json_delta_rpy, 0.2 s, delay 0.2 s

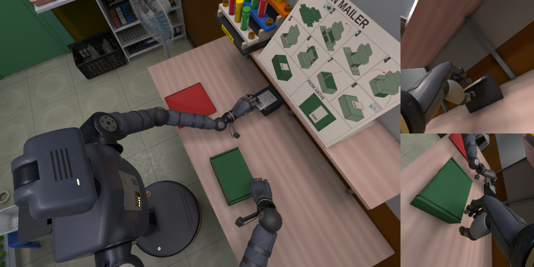R 559 -117 973, 24 -1 -97, 6 100 1, 36, tips 15 22 124, 21 72 125, 4 73 125, -12 73 122, -28 75 109. L 745 305 928, 85 22 -48, -46 -12 -88, 25, tips 15 -25 125, 21 -65 126, 4 -65 125, -12 -66 122, -27 -73 110. Base. Camera 353 -186 1926, 6 40 -91, 95 -31 -7

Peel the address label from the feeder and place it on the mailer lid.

{"right": {"grip": 0.38}, "left": {"grip": 0.09, "thumb": {"thumb_x": 0.1, "thumb_y": -3.0, "thumb_z": 0.0}, "index": {"index_x": 0.0, "index_y": 3.7, "index_z": 0.1}, "middle": {"middle_x": 0.0, "middle_y": 3.1, "middle_z": 0.0}, "ring": {"ring_x": 0.0, "ring_y": 3.6, "ring_z": 0.0}, "little": {"little_x": 0.0, "little_y": 3.4, "little_z": 0.0}}}
